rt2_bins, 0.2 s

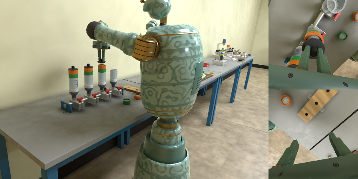R 318 -400 318, 0 0 -100, 74 -68 0, 73. L 524 -49 294, -1 0 -100, -99 -16 1, 17. Base. Camera -330 1117 542, 43 -85 -30, -88 -47 5

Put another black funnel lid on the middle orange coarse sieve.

0 128 128 128 128 128 128 85 128 128 128 128 128 128 230 128 128 128
